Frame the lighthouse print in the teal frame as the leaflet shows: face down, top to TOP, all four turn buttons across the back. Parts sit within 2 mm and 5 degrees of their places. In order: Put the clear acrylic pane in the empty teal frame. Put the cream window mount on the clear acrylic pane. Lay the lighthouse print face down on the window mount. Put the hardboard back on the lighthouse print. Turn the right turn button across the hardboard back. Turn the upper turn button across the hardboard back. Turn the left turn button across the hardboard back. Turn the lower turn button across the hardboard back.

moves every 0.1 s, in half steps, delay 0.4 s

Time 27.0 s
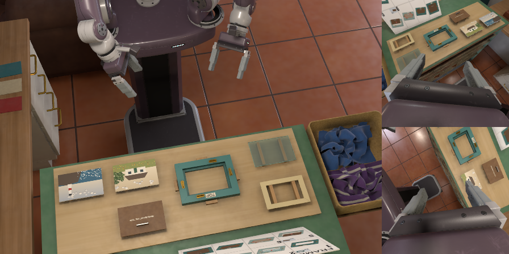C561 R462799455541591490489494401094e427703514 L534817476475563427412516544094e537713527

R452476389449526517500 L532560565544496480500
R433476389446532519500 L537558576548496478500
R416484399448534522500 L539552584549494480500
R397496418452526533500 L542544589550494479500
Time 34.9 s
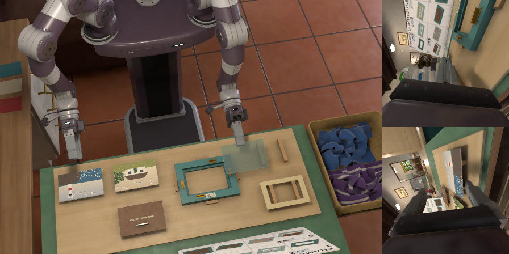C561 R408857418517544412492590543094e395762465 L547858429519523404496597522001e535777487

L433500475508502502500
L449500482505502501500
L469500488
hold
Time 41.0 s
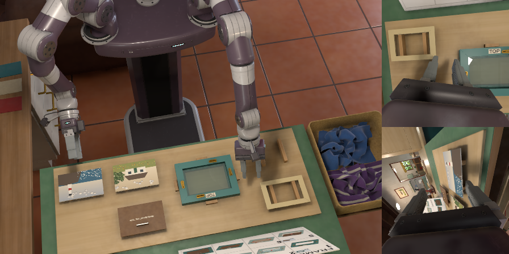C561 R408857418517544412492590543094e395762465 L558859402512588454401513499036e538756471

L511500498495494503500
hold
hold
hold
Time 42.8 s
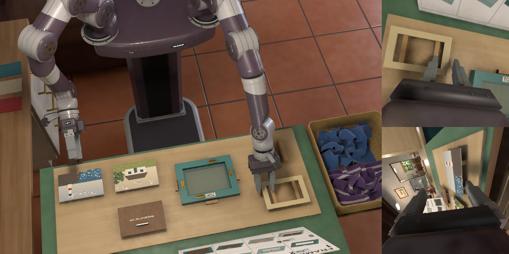C561 R408857418517544412492590543094e395762465 L568869393510584446402500481036e544773471

hold
L501500502500500500464
hold
hold
hold
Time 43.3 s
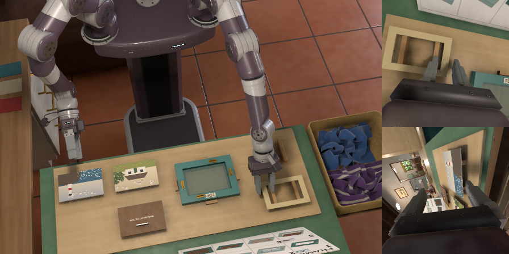C561 R408857418517544412492590543094e395762465 L568869393511583446402500480036e544773471

L499486503
L498464504
L475454506498500501500
L438464514499500503500
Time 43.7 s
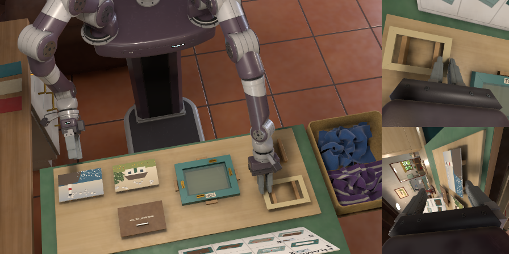C561 R408857418517544412492590543094e395762465 L568869393511584446402500480017e544773471

L409476520500502504500
L399482522500502504500
L397488523500500504500
L399492522500500504500
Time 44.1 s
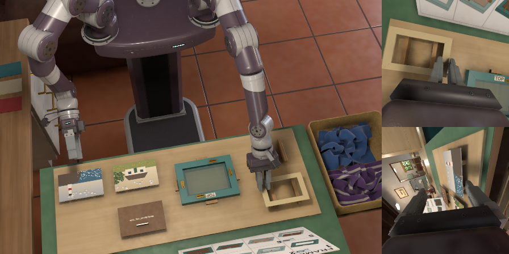C561 R408857418517544412492590543094e395762465 L565863393510583445402499480017e543768472

L399494522500500504500
L397496523500500504500
L396498521499500505500
L396502521499502505500
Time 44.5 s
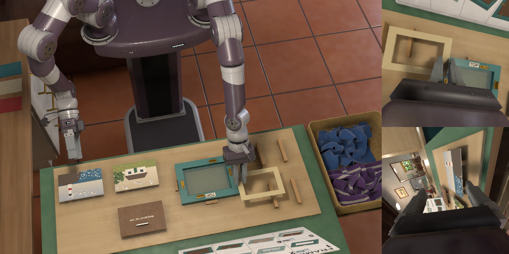C561 R408857418517544412492590543094e395762465 L544860398508583445402497480017e532761475

L403504521500502504500
L412504521500500504500
L428502516500500504500
L444502513e469498495
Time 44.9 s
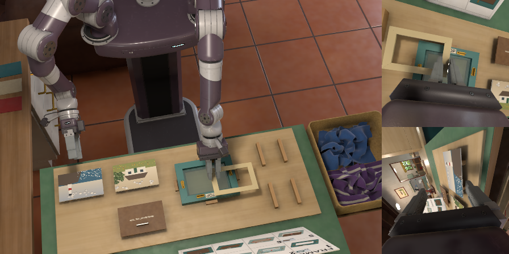C561 R408857418517544412492590543094e395762465 L522859402506583445402493480017e520758477

L465502507e481498495
L486500504e492502498
Le500502500
hold
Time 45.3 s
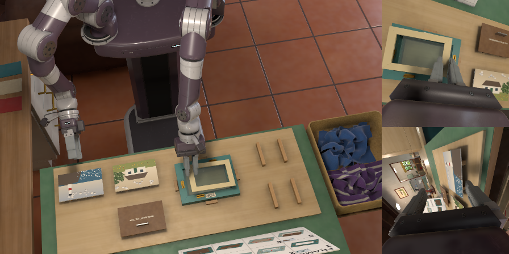C561 R408857418517544412492590543094e395762465 L504860405503584445402491481017e510757478

hold
hold
hold
hold
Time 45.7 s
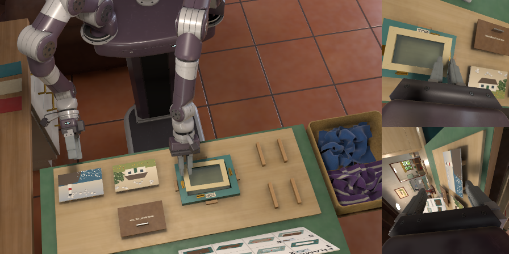C561 R408857418517544412492590543094e395762465 L501861406503584445402491481017e507757478

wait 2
L504510502498500501500
L505522501497500502500
L505524501
L504520502
L504516502499500498500
L504514502501500497500
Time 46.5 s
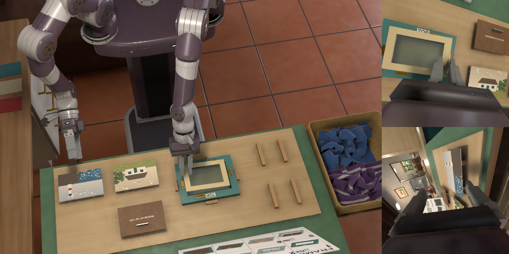C561 R408857418517544412492590543094e395762465 L501862406502583445402490481017e507760478

L502510503501500497500
L502508503501500497500
hold
L502500503500500500513
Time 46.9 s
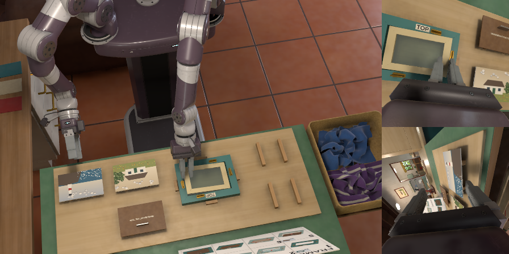C561 R408857418517544412492590543094e395762465 L502867405503583444402490481017e507764478

hold
hold
hold
hold
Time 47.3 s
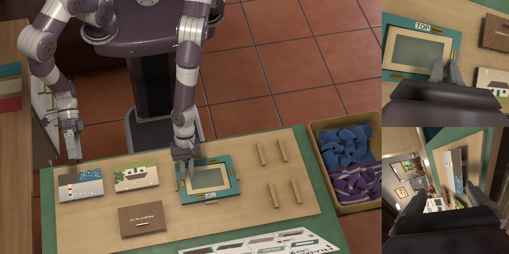C561 R408857418517544412492590543094e395762465 L502869406504583445402492481020e507765477

hold
R501516506487500498460 L501490502
R503532510477500497460 L502478503
R501540506472502496460 L508458509500502500500
R501536502471502494475 L521446515499504498500
R504532495473500493500 L551452523499510498500
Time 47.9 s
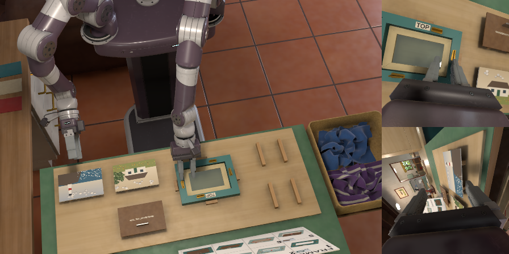C561 R408857418518543412492590542094e395762465 L502869406504583445402492481030e507765477

R505530492476500496500 L581466530500516500540
R506524487482500497500 L599474536502520499540
R507516484487502498500 L603476538501520497540
R506510480 L600478538501520497534
